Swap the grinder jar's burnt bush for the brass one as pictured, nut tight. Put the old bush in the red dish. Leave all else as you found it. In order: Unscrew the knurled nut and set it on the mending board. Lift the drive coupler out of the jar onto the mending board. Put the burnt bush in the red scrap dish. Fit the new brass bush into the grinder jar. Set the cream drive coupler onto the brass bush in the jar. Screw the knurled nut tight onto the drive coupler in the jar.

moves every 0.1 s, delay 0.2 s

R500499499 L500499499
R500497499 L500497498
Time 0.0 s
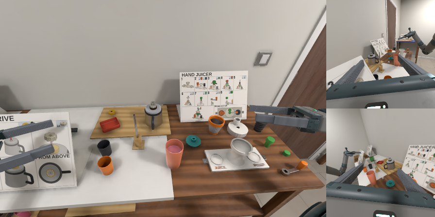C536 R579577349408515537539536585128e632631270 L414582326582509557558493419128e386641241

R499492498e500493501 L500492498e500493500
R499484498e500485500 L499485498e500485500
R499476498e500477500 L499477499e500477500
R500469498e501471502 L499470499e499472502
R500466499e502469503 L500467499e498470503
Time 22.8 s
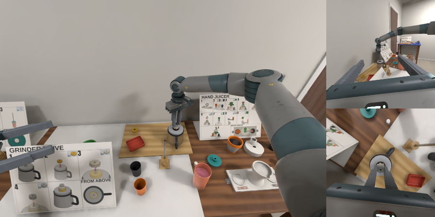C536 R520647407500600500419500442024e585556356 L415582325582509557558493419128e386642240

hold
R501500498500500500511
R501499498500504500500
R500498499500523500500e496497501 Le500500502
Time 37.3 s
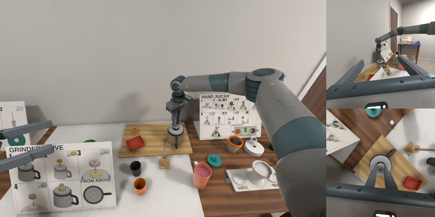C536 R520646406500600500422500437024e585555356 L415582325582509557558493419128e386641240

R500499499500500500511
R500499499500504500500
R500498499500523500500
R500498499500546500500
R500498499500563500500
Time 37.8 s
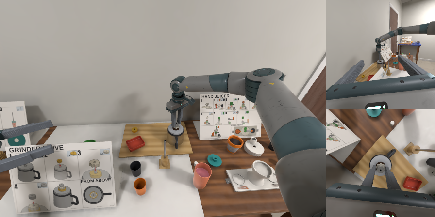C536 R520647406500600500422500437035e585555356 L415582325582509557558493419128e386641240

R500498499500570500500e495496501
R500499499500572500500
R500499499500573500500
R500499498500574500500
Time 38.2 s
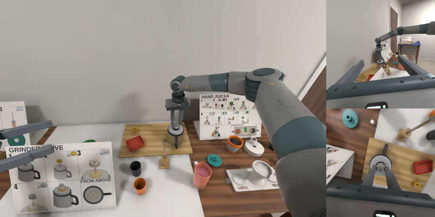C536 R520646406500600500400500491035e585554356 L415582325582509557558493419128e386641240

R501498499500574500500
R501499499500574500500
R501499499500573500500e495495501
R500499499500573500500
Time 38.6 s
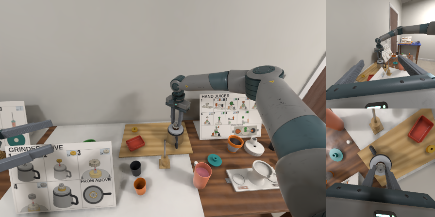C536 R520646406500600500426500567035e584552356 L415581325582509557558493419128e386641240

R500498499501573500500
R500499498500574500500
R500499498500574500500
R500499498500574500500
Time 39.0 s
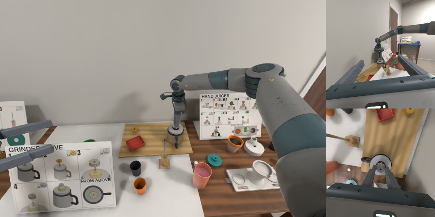C536 R520646406500600500489500599035e584551356 L415581325582509557558493419128e386641240

R500499499500573500500e493496502
R500499499500573500500
R500499499500573500500
R500499499500573500500
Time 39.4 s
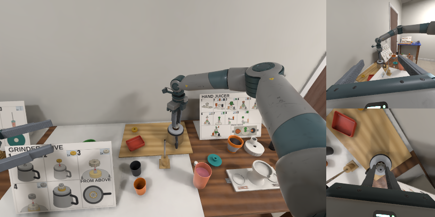C536 R520646406500600500566500575035e583550356 L415581325582509557558493419128e386641240

R501499499500574499500e493494501
R501499499500574499500
R501498499500574499500
R501499499501573500500
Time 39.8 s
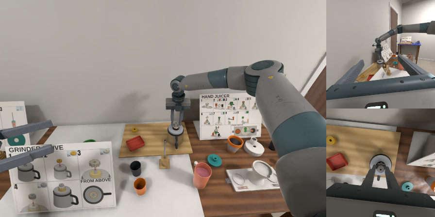C536 R519646406500600500600500503035e582548356 L415581325582509557558493419128e386641240

R500498499501573500500
R500499498500573500500e492493501
R500499498500574500500
R500499499500574500500
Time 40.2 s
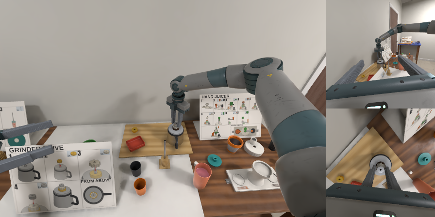C536 R520646406500600500569500428035e582546356 L415582325582509557558493419128e386641240

R500499499500570500500
R501499498500550500500
R501498499500528500500
hold
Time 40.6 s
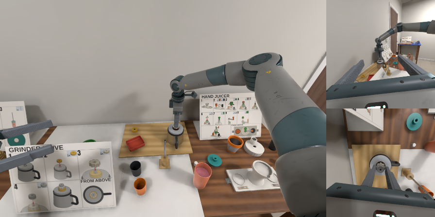C536 R519646406500600500494500400035e580543357 L415581325582509557558493419128e386641240

R500499499500503500465
hold
hold
hold
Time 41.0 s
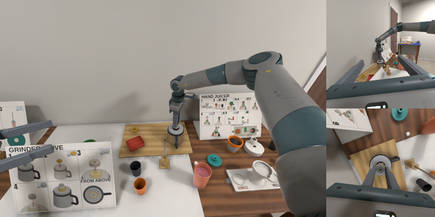C536 R520646406500600500461500408024e579542357 L415581325582509557558493419128e386641240

R500499498500496500500
R500500498500478500500
R500500498500458500500
R500500498500441500500
R500500498500434500500e500508501
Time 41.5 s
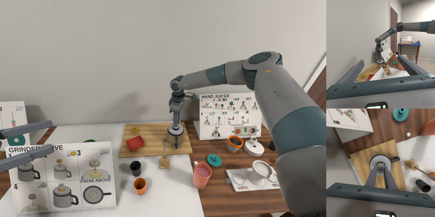C536 R520646406500600500466500406024e579542356 L415581325582509557558493419128e386641240

R500500498500431500500
R500500498500431500500
R500500498500430500500
R500500498500430500500
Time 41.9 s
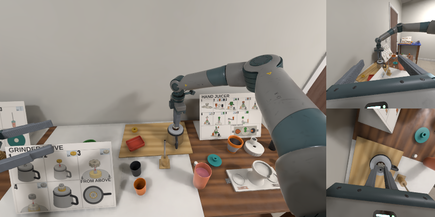C536 R520646406500600500533500406024e581545356 L415582325582509557558493419128e386641240

R500500498500430500500
R500500498500430500500e499507501
R500500498499430500500
R500500498499430500500
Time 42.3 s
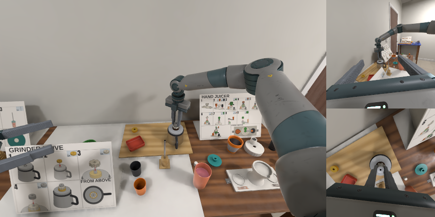C536 R519646406500600500590500457024e582547356 L415582325582509557558493419128e386641240

R501500498500430500500
R501500498500430500500
R501500498500431500500e498505501
R501500498500431500500
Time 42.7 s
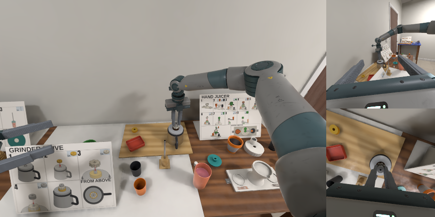C536 R519646407500600500594500533024e583549356 L415582325582509557558493419128e386641240

R501500498500431500500
R501500498500430500500
R501500498500430500500
R501500498500430499500
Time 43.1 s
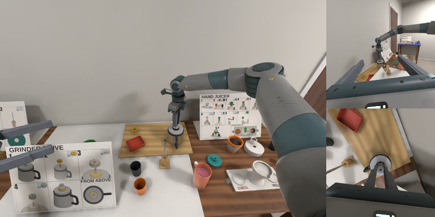C536 R519646407500600500552500585024e584550356 L415582325582509557558493419128e386641240

R501500498500431499500e497506501
R501500498500431499500
R501501498500431500500
R501501499500430500500
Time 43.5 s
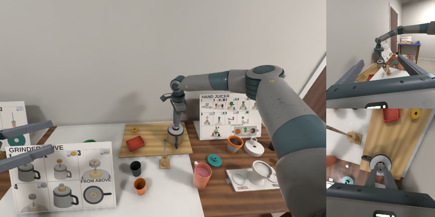C536 R519646406500600500467500594024e584552356 L415582325582509557558493419128e386641240

R501501499500430500500e497504501
R501500499500434499500
R501499499500453499500
R501498499500474500500
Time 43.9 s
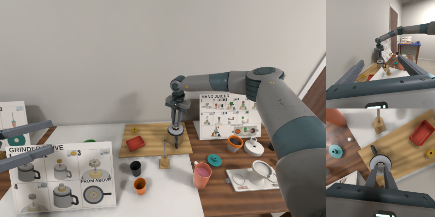C536 R519646406500600500410500544024e585554356 L415582325582509557558493419128e386641240

R501497499500490500500
R501496499
R501496499500499500500
hold
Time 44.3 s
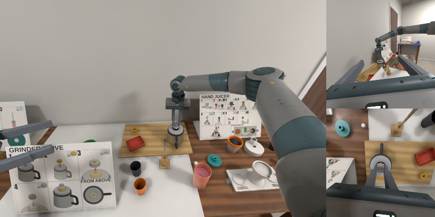C536 R520646406500600500400500505024e585554356 L415582325582509557558493419128e386641240

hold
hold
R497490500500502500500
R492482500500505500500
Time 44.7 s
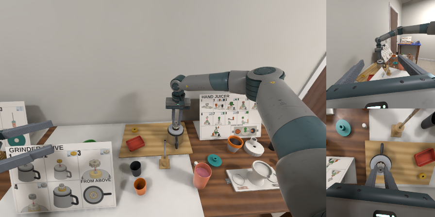C536 R520645406500600500400500503024e585553356 L415582325582509557558493419128e386641240

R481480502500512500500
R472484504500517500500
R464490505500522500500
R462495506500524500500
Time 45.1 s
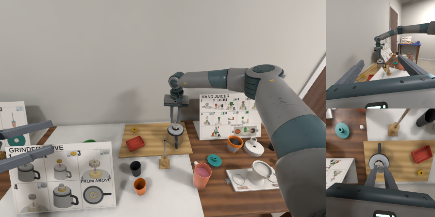C536 R517642407500600500400500509025e583552356 L415582325582509557558493419128e386641240

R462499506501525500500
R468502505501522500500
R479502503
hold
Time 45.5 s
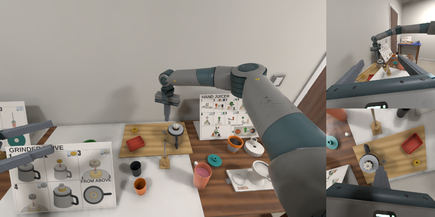C536 R504640409500600500407500537000e572551359 L415582325582509557558493419128e386641240

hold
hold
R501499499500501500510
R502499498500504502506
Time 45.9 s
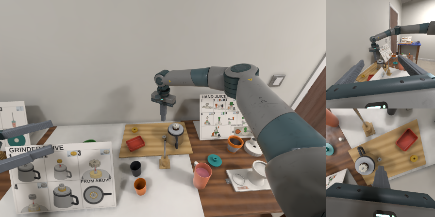C536 R500640410500600500411500545000e567552359 L415582325582509557558493419128e386641240

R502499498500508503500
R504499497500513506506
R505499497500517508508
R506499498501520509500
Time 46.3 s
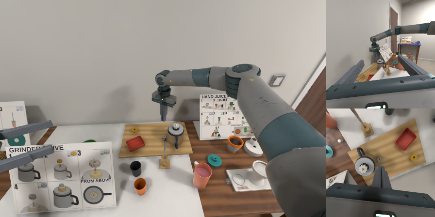C536 R501640410499600500412499548002e568552359 L415582325582509557558493419128e386641240

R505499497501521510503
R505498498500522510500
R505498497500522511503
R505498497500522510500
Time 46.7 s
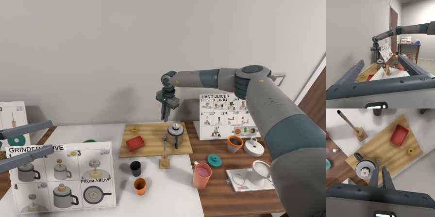C536 R502640409490599502424491565013e575553358 L415582325582509557558493419128e386641240

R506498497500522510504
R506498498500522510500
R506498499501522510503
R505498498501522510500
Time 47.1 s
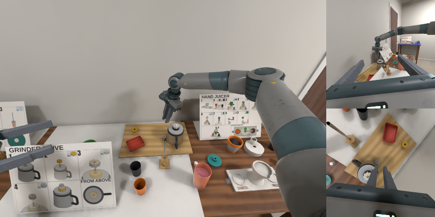C536 R504640409479597506447483583020e585554356 L415582325582509557558493419128e386641240

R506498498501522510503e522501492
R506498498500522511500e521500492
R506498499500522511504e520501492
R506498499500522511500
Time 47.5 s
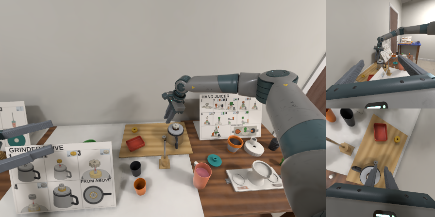C536 R505640409470595514472478593026e593555353 L415582325582509557558493419128e386641240

R506498499500522510503
R507498498500521510500
R507498498501521510503
R507497498501522510500
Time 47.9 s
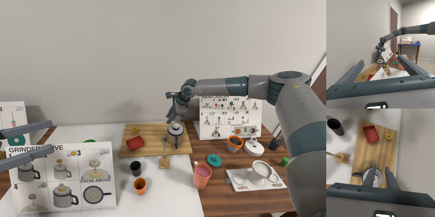C536 R507639409464591522499476597033e600555350 L415582325582509557558493419128e386641240

R507497499501522510504
R507497499500522510500
R507498499500522510503
R507498499500522510500
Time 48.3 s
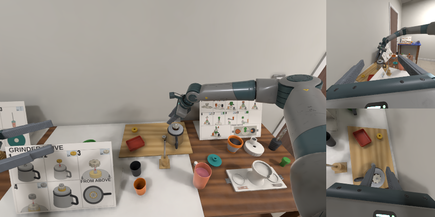C536 R509639409461587531522476595040e607556347 L415582325582509557558493419128e386641240

R507498499501522510503
R508498499501522510500
R508498499501522510504e509509494
R508498499500522510500
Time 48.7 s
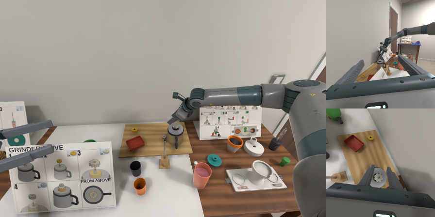C536 R512639409460582542550481585046e612559345 L415582325582509557558493419128e386641240

R508498499500522510503
R508498499501522510500
R509499499501522510504
R509500499501522510500
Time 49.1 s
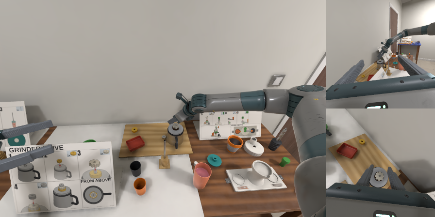C536 R514638409463578551571488569053e615563343 L415582325582509557558493419128e386641240

R509502499501522510500
R507508498500518508500
R506513499500514506500
R503515499500508504500
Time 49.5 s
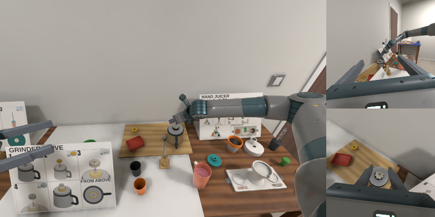C536 R517639409469573560587496550057e616568341 L415582325582509557558493419128e386641240

R501511499
R501507499
hold
hold
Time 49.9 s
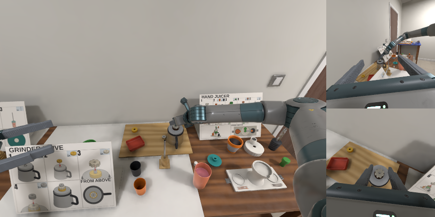C536 R518643409471572563591500541057e616573340 L415582325582509557558493419128e386641240

hold
hold
R500502498500500500497
R499506498500499500493e495500503
R499508498
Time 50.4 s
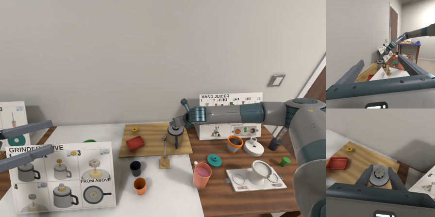C536 R519644409471572563591500541057e616573340 L415582325582509557558493419128e386641240

R499508498
R500506498
R500505498
R500502499
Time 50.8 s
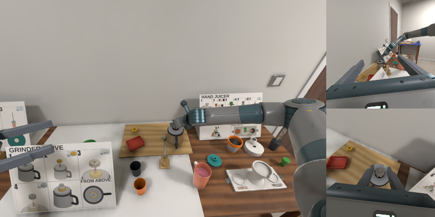C536 R518646409471572563591500542050e616573341 L415582325582509557558493419128e386641240

hold
hold
R500499499500500500460
R500499499501500500460
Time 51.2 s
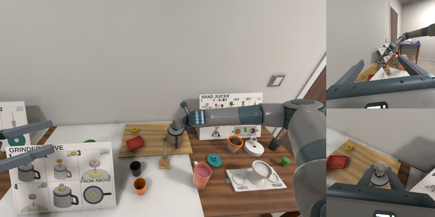C536 R518648409471572563591500542050e615574340 L415582325582509557558493419128e386641240

R500499499501500500463
hold
hold
hold
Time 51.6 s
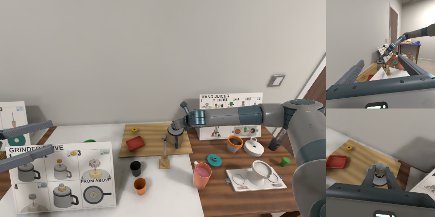C536 R518648409471572563591500542036e615574340 L415582325582509557558493419128e386641240

R500491498
R500484498
R500476499
R497474501
R484476508
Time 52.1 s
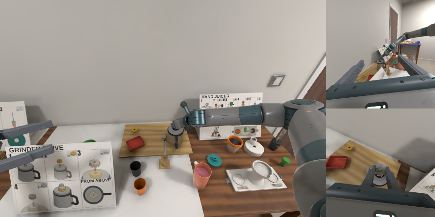C536 R518646409470572563591500542036e616574340 L415582325582509557558493419128e386641240

R469481515499501500500e469493521
R454487524e452497529
R445492529500502499500e441499532
R440495531501502499500e437503530
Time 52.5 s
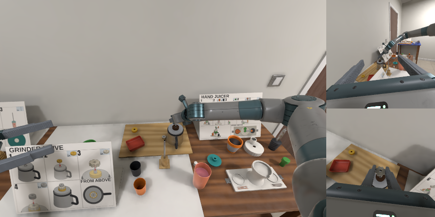C536 R514639411470572563591500542036e613571343 L414582325582509557558493419128e386641241

R439497531501503500500e434504527
R440501530501503500500
R441507530
R445520528501503500500
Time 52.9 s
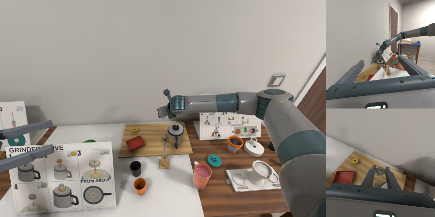C536 R496638421473572563592500540036e594571352 L415582325582509557558493419128e386641240

R452533525
R464548519501503501500e447530502
R476558512
R488564506501502501500
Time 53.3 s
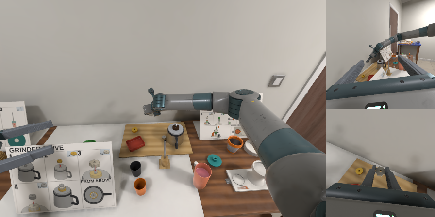C536 R478643430475572564593500537036e573576357 L415582325582509557558493419128e386641240

R496564502
R500557499500501500500
R502546498e484527492
R502531498e488517494
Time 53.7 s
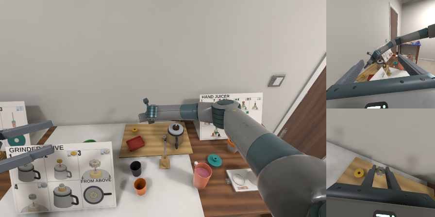C536 R471662434476572565594500535036e561587355 L415582325582509557558493419128e386641240

R502519499e491511496
R501509499e494506498
Re495503499
hold
